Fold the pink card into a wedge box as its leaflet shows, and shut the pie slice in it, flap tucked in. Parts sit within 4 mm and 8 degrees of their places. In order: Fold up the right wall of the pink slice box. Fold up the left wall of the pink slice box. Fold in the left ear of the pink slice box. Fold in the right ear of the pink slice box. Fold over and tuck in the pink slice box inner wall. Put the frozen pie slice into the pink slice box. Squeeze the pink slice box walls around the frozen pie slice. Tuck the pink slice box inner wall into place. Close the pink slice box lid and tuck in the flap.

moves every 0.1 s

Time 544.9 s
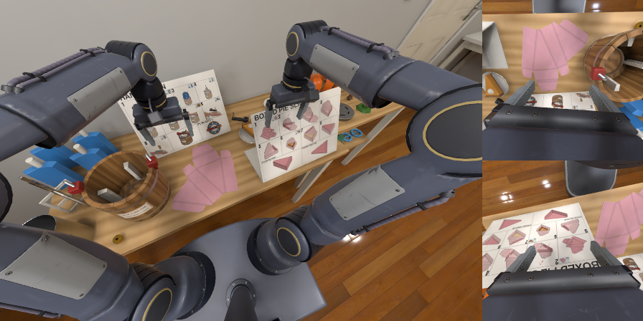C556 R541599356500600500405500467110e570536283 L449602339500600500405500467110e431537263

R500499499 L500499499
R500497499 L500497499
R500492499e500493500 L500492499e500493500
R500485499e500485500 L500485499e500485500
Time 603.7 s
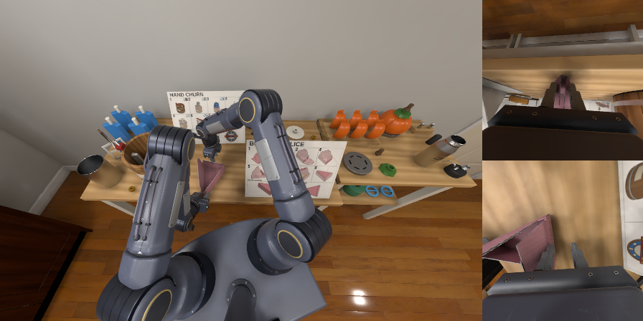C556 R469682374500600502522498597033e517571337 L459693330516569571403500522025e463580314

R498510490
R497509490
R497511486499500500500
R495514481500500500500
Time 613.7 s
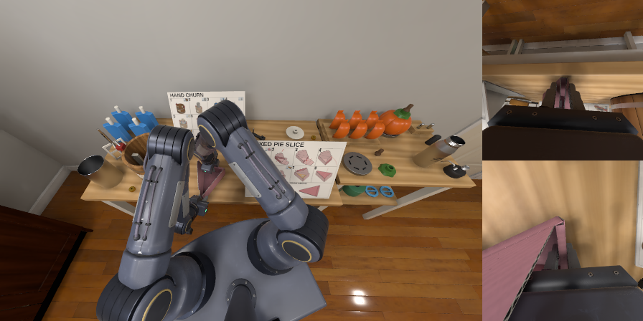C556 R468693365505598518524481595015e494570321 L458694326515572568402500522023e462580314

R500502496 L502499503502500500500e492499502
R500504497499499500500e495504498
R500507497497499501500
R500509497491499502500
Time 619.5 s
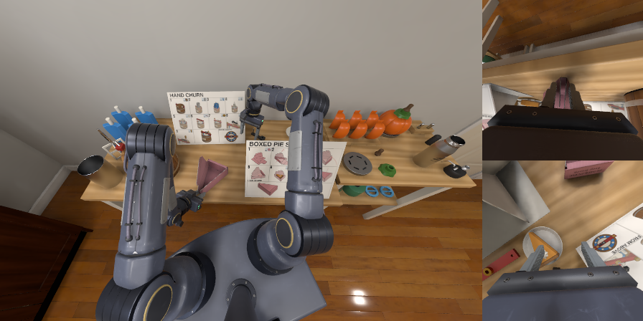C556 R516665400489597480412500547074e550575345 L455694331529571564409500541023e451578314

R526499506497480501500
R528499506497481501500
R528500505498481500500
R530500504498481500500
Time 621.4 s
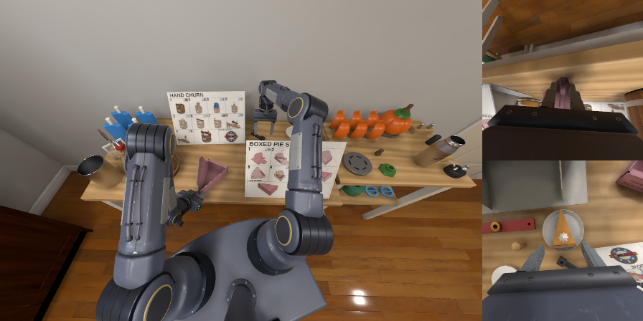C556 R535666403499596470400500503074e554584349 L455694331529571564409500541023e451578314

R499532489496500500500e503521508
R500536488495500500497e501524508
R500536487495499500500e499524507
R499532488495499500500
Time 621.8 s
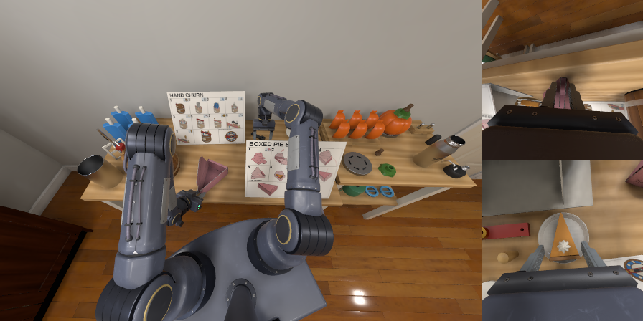C556 R535679399499593464400500503074e554593351 L455694331529571564409500541023e451578314

R499524490496500500500
R499519492497500500493
R499513493498500500500
R500509494498500500500
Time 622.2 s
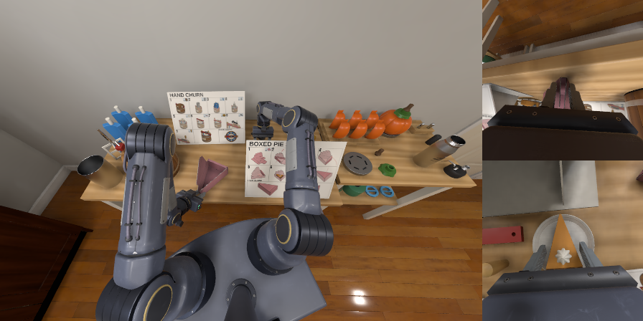C556 R534690396499591459400500503066e554599353 L455693331529571564409500541023e451578314

R500504496
R500502498
hold
hold
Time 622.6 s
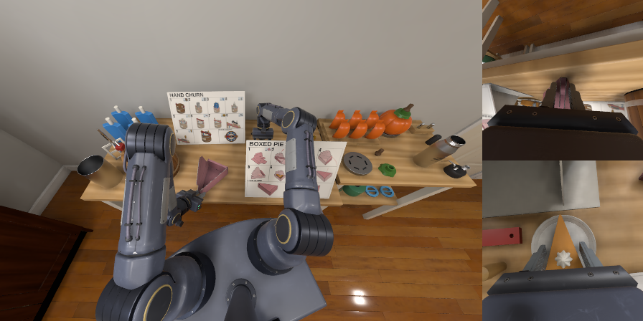C556 R534691395499591458400500503066e554600353 L455693331529571564409500542023e451578314

R500498499500500500497
hold
hold
R499499499500500500497
hold
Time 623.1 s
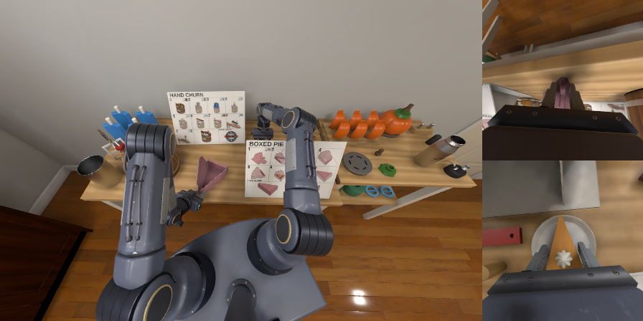C556 R534691395499591458400500503060e554600353 L455694331529571564409500542023e451578314

R499499499500500500497
R500499499
R500499499500500500497
hold
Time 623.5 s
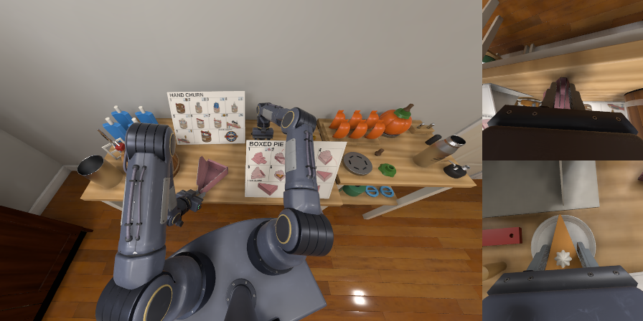C556 R534691395499590457400500503057e553600353 L455694331529571564409500542023e451578314

R500499499501500500497
R500499499501500500497
R500499498500500500497
R500499498500500500497
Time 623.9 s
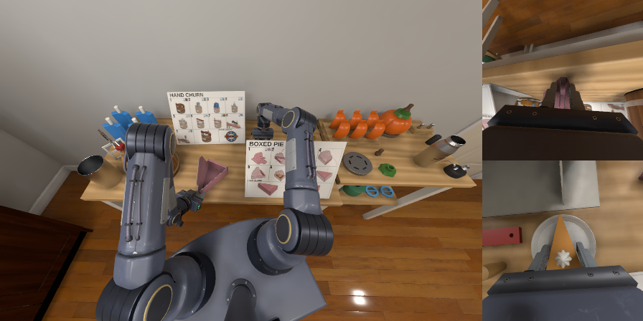C556 R534691395498591458400500503054e554600353 L455693331529571564409500541023e451578314

hold
R500499499500500500497
hold
R499499499500500500497
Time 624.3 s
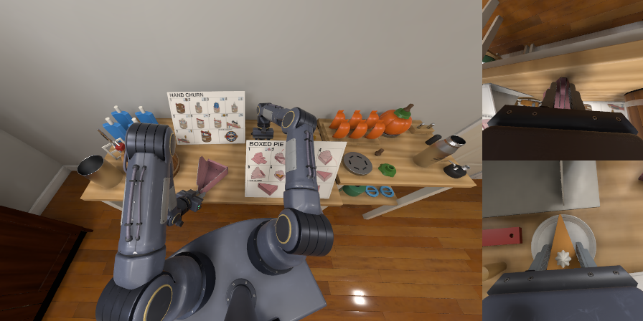C556 R534691395498591458400500503052e554600353 L455693331529571564409500541023e451578314

R499498499
R499494499500500500497
R499488499
R498477499500500500497
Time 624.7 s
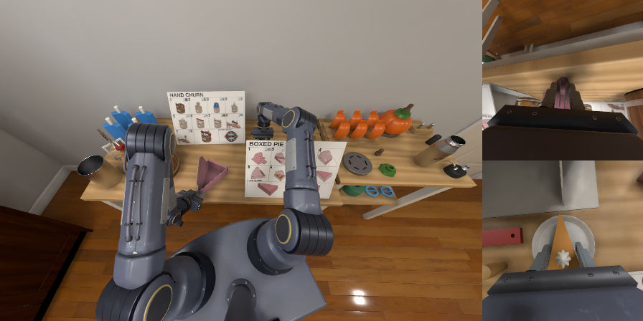C556 R534690395498591458400500503050e554599353 L455693331529571564409500541023e451578314

R494466499500501500500
R482459499500502500497
R470460499500504500500
R459465497500505501497
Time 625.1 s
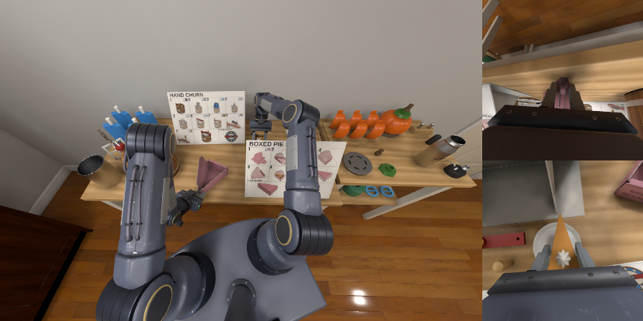C556 R528675395497591458400500506049e551591351 L455693331529571564409500541023e451578314

R453471495499507501500
R449476491499508502497
R449479488499508502500
R451481482500509502500
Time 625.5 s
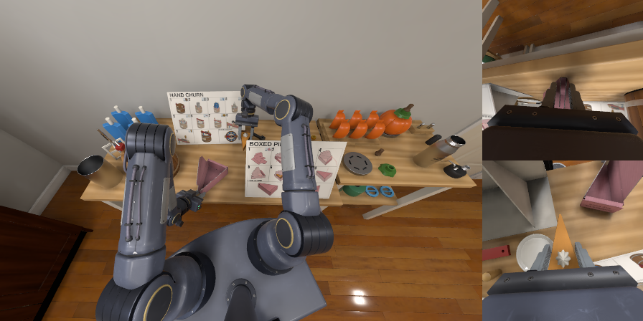C556 R507665392491590457401497516048e544586350 L455694331529571564409500542023e451578314

R454484476500510502497
R455485471499510502500e495482492
R455486467499511502500e497481491
R462490463500511502500
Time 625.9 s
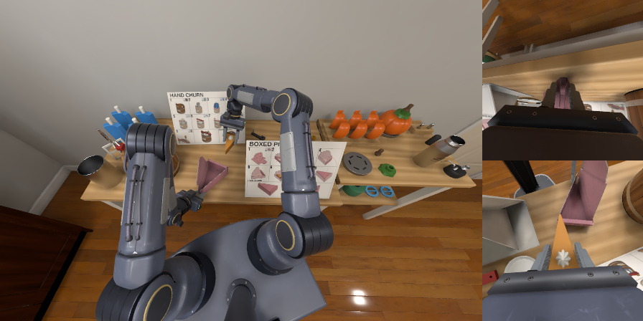C556 R488659382482589459405495531047e541577346 L455694331529571564409500542023e451578314

R466493457500512503497
R470496453499512503500
R473497452499511503500
R477500450500510502500
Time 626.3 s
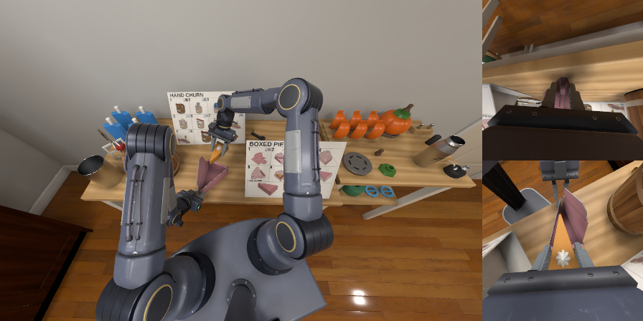C556 R475657363472588462412492546047e542567340 L455694331529571564409500542023e451578314

R481501451500508501500
R490501468500504501500
hold
R500500499500500500497 L500500500
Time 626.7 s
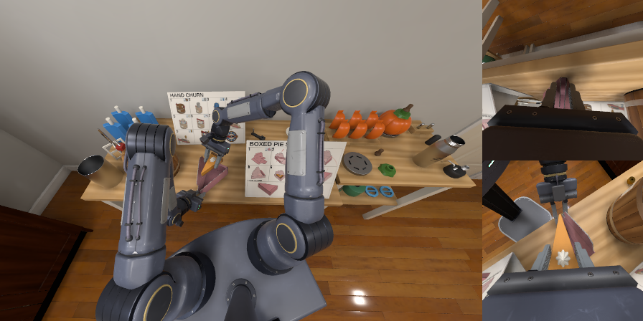C556 R470658350468588464415491553046e542561336 L455694331529571564409500542023e451578314

R500499500
hold
hold
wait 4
R501500499
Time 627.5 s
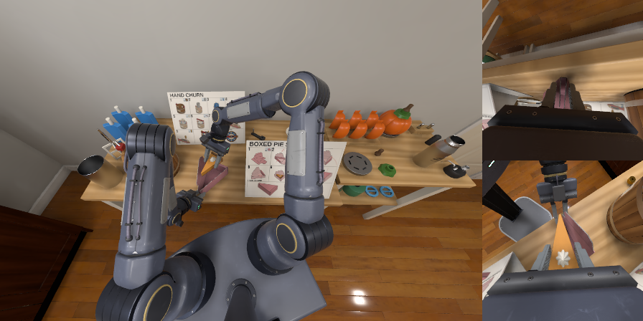C556 R470658350469588464415491553046e542561336 L455694331529571564409500541023e451578314

hold
hold
hold
R498512499501501502500
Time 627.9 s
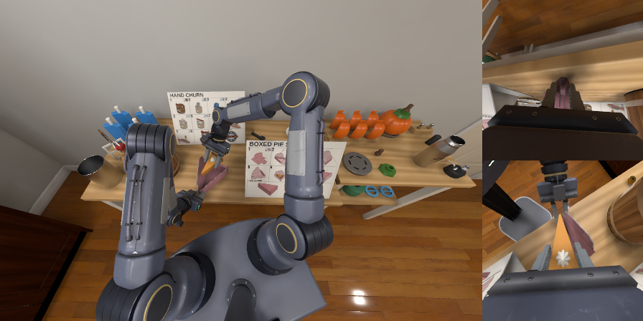C556 R470659350468588465415491553046e542562336 L455694331529571564409500541023e451578314

R496527500502502503500
R494540501503500505500
R491545503504497506500
R491542503503492506500
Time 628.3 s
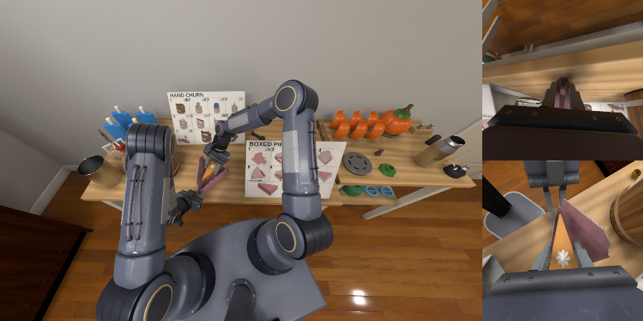C556 R467676351463587467415483550046e540570342 L455694331529571564409500541023e451578314

R492535504502490503500e492535519
R495528502500492498500e486528513
R498524499497496493500
R498519496496499490500
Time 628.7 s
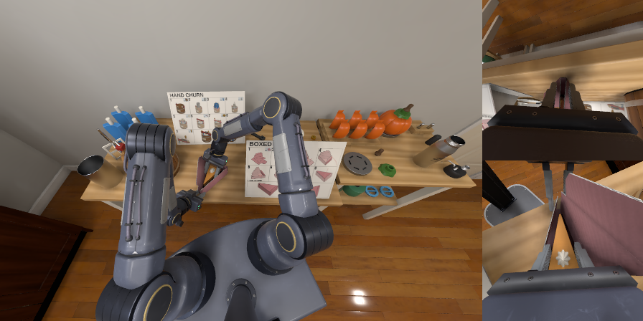C556 R465688352470588462410488542046e535582348 L455694331529571564409500541024e451578314

R498516495496500490500
R498511495497500492500
R499508496497500494500
R500505497
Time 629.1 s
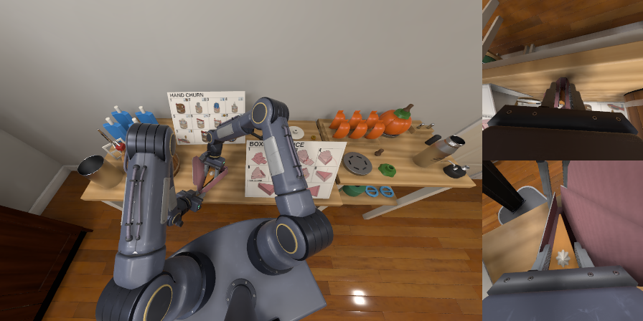C556 R464692351480588457409500542046e526586348 L455694331529571564409500542024e451578314

hold
hold
hold
R501502497500500500497
R502505496500500500509 L500499500500500500524
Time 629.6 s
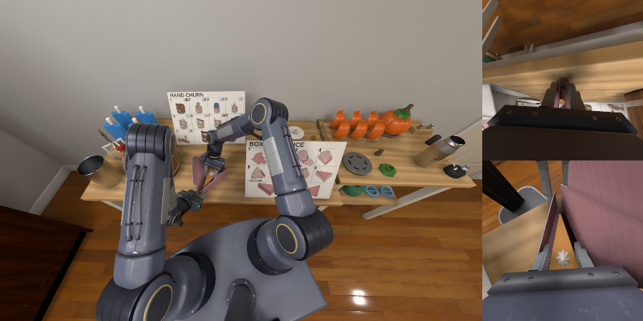C556 R464693351479588457410499543046e526587348 L455694331529571564409500542024e451578314

hold
hold
R500500499500500499500
hold
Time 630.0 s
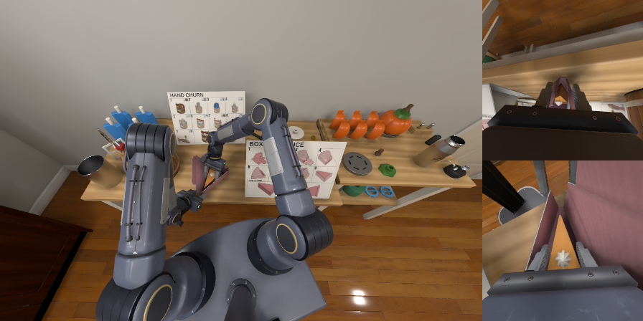C556 R465694350479588457410500543054e526587348 L455694331529571564409500542046e451578314

hold
R500499500
R502493503501500501500
R504484507502500503497 L500498497
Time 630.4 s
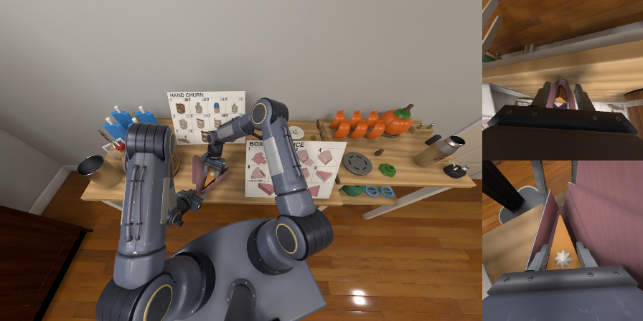C556 R465692351479588458410499543054e526587348 L455694331529571564409500542048e451578314

R506475511503500505500 L496488489500499500500
R508469515503500506500 L490478481500497499490
R512463520502501504500 L482475480500491496500e483480489
R514458527501500502497 L477476483499486494481
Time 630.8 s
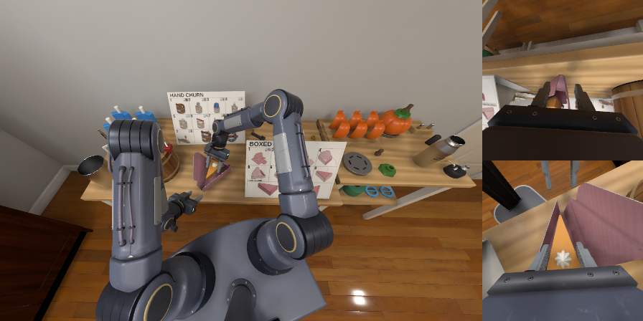C556 R469679359473588461410491543053e534579346 L449686325526570566406504533048e447572311

R511465536499495499500 L475477490498483493500
R505476541498489496497 L475477499497483493480
R492487537499486492500 L477476517495488496500
R480495526500485490497 L480476531495495499500
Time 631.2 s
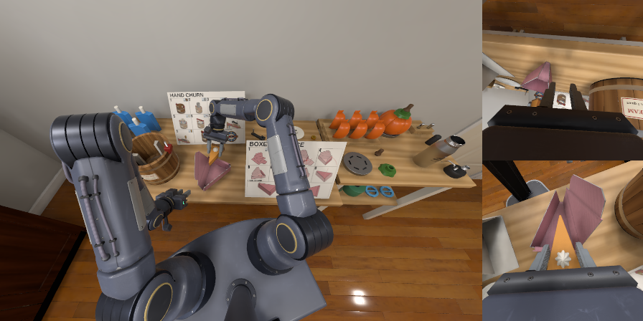C556 R469670374486589456404499529051e529583347 L440676328518572567402512514028e439559300

R474500514501487489500 L487483525497499500500e498475474
R474503509501489490497 Le501492492
R476503506501490491500 L501499501
R485502503501494495497
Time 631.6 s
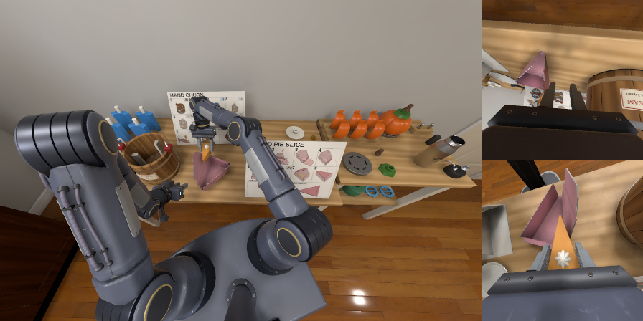C556 R459671378505590456402512514049e508600345 L438673332518574565402512513028e439552293

R494500500501498498500
R501498500501500500497
hold
R501499499500500500497
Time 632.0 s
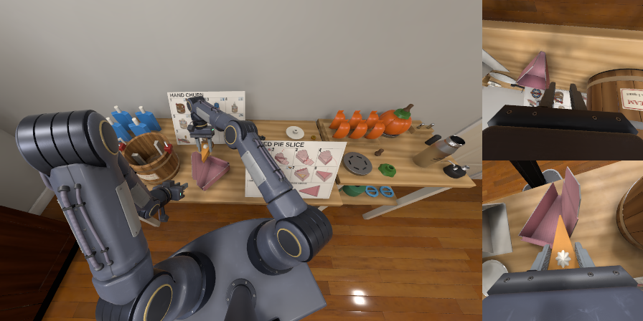C556 R459671379505590457402512513048e505603344 L438673333518574565402512513028e439553293

hold
hold
R501499499500500501497
hold
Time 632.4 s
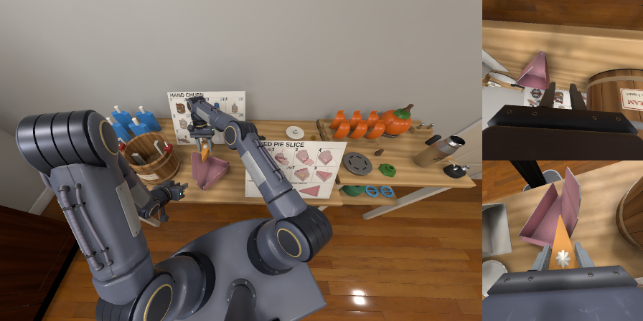C556 R459671379505590456402512513047e504604344 L438673333518574565402512513028e439553293

hold
R500499498500500500497 L501499499
hold
hold
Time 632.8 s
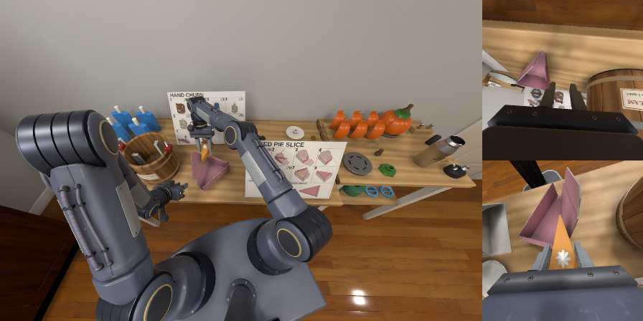C556 R458671379505590456402512513047e504604344 L438673332518574565402512513028e439552293

hold
R507498497501504503497 L509507491501500501506
R513496494500508506500 L518514484503501501516
R521494491500511509500 L526520485505506503500
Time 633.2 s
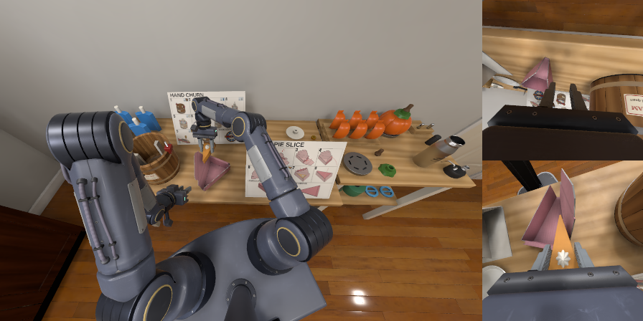C556 R462671377497590456402507520046e511596346 L442677329518572567402511515028e442556298

R522494488500513511500 L528522493505511504523
R522494483501515511500 L527521502504516505500
R519495477501517510500 L522517509504518505513
R513496469501516507500 L517512510503516504500
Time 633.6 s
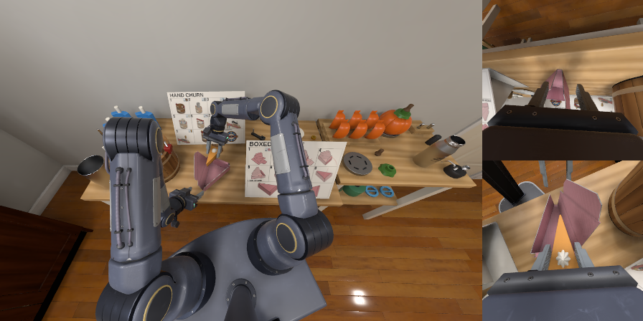C556 R469669370474589461409492541046e532579346 L452685330528570566407503537055e448569308

R507497464501515504500e531472489 L512509508502512503500e511510507
R504497466501513503500 L507505505501507502500e509505504
R503498474500510502500
R502499484500506501500
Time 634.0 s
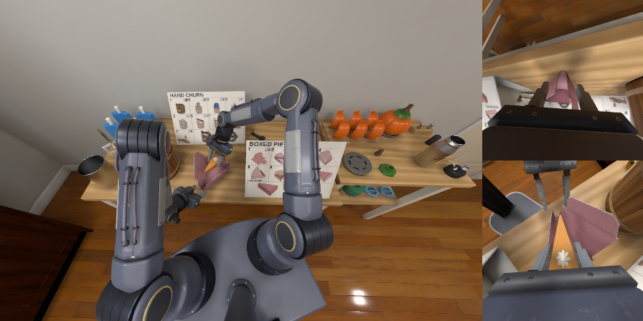C556 R471668358465588467418488556046e542569342 L455687332532569564411500545055e451572310

hold
hold
hold
L503505504500499500500
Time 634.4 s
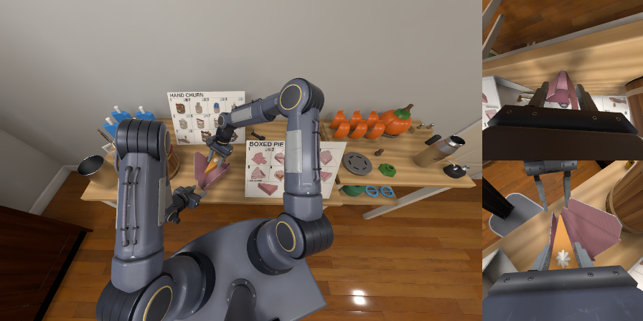C556 R471669357465588468418488557046e543568341 L455687332532570564410500545055e451572310

L506511509
L507514512500499500500
L506513511500498500500
L504508506
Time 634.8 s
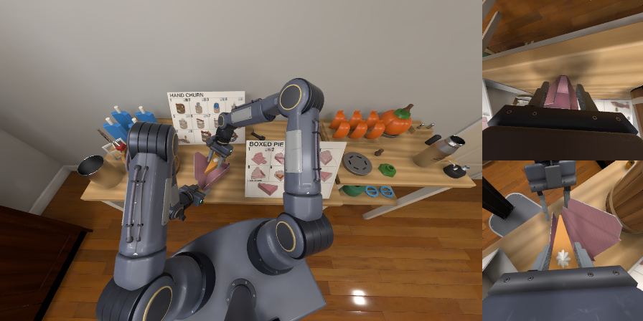C556 R471669357465588468418488556046e543568341 L457693337531570565410500543055e453576313

hold
hold
L500499499500500500468
hold
hold
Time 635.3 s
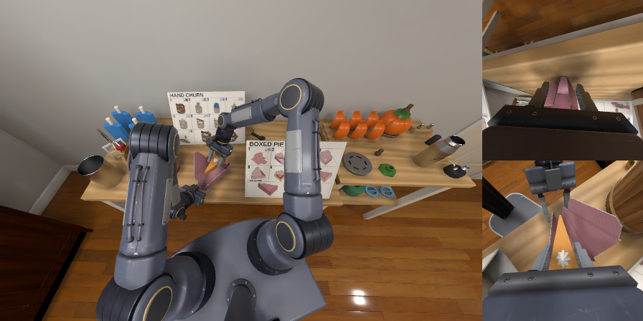C556 R471669357465588468418488556046e543568341 L458693338530570565409500542047e454577313

hold
hold
hold
hold
R498499497 L498500498500501500500
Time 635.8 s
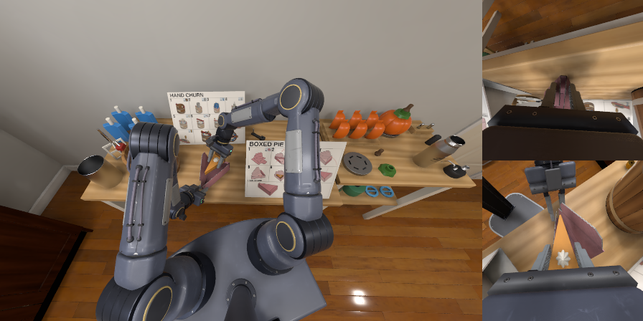C556 R471669357465588468418488556046e543568341 L458693338531570565409500542024e454577313

R496499495500501500500 L495500496
R494499494500502500500 L492500495500502501500
R494498494500503500500 L492500494500502501500
R495498494 L493500495500502500500
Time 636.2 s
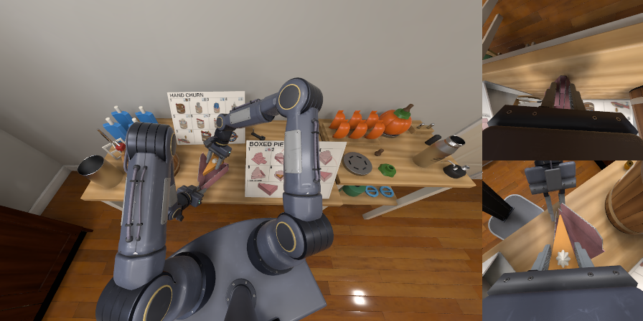C556 R469668355464588468420488558046e542568340 L455693336532570564411499545024e451577314

R496499495 L495500496
R498499497500501500500 L497499498500501500500
R499499498
hold
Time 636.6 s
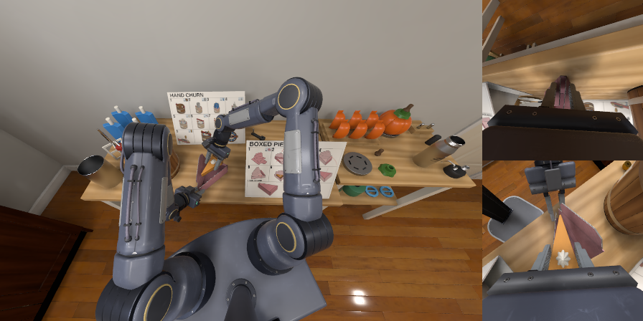C556 R468668354463588469421488560046e541567340 L454693335533570564411500546024e450577314

L500500499
R500501499500499501500
R497510498501497502500
R495519498502495503500
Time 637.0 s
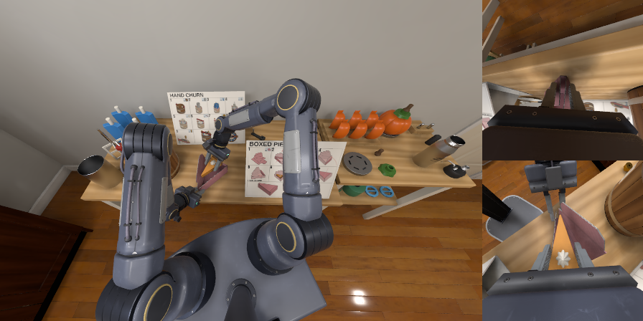C556 R467671354463587468419486557046e541569341 L454693335533570564411500546024e449577314

R492526501504491505500
R492528504504489505500
R494528504502490502500
R497524501499494498500
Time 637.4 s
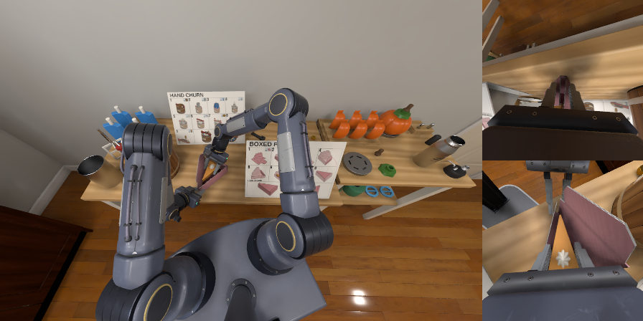C556 R464683355463587466413481545046e538579346 L454693335533570564411500546024e449577314

R498520499497497494500
R499518497496499491500
R498515496496500491500
R498512496497500492500
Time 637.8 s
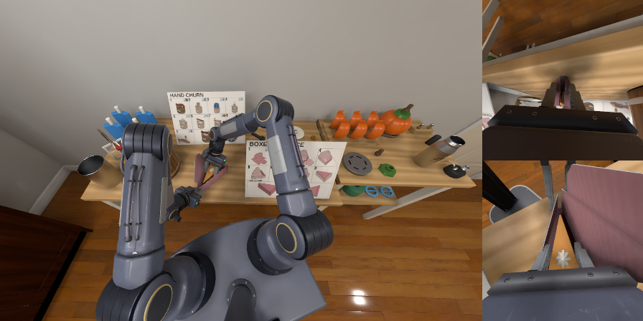C556 R464690355474588461411494545046e530585348 L454693335533570564411500546024e450577314

R499509495497500494500
R499507495498500496500
R500505496499500498497
hold
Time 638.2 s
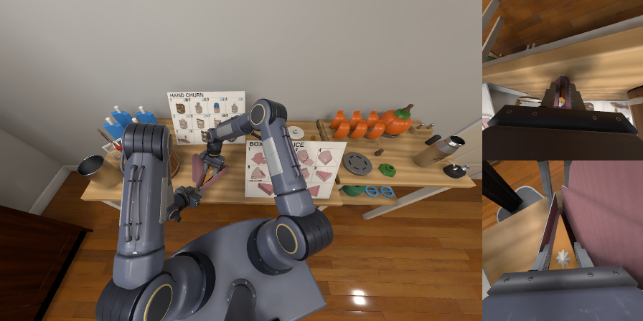C556 R463692354479588458410499545046e525587348 L454693335533570564411500546025e450578314

hold
hold
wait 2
R501502499500500499500
R501504499500500499518 L501499500500500500523
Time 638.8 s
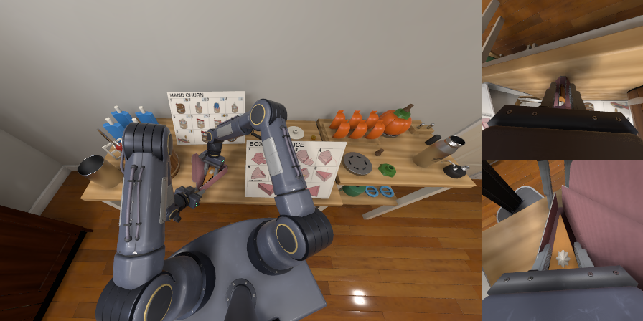C556 R463693354479588458411499545045e525588348 L454693335533570564411500546025e450578314

R501504498
R501502498 L500499500
hold
hold
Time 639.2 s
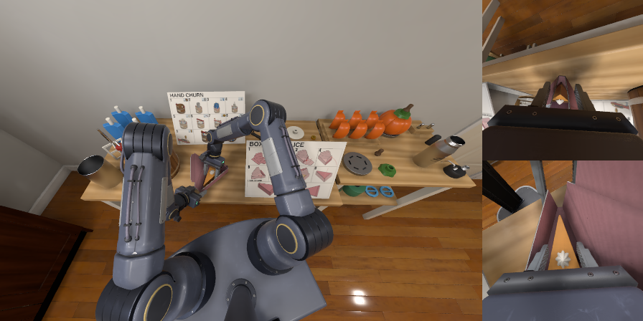C556 R464694353479588458411500545058e525588348 L454693335533570563411500546048e450577314

hold
hold
hold
R502492504501501501500
R504484507501501503500
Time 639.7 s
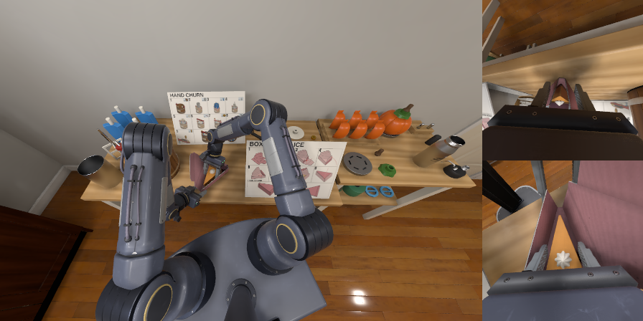C556 R464692355478588459411499545060e526588348 L454693335533570563411500546048e450577314

R506475511502500505500
R508470513503500505500 L500498498
R512463520502501504500 L496490491
R515460525501500502497 L491481483500499500497e494485491
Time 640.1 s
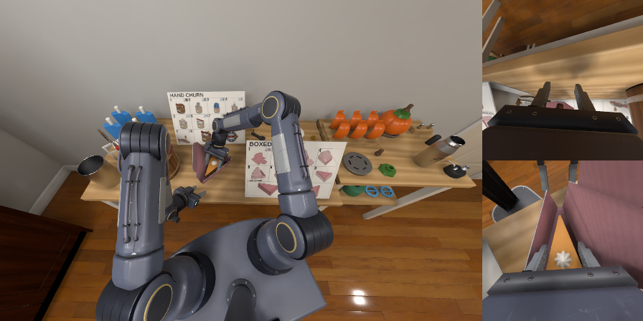C556 R468679361472588461411492546060e533580347 L452691333533570564411500546048e449576313

R514465532500496499500 L486477480500496498500e488481489
R509474536499491497500 L483478482499491495500e482481487
R498486534500488493500 L480482487497487493500e479483487
R488494527503487490497 L479486492496485492493
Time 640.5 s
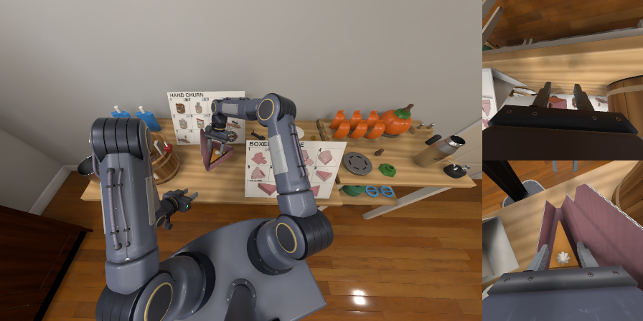C556 R470670376483589458406497534056e531583347 L445683327529570566406507533039e442568308

R479499516506488488497 L479487497496485492500
R474502509508489486500 L478486504495485493490
R472503506510489486497 L480482520495491496500
R474503505510490487500 L483480533495497499500
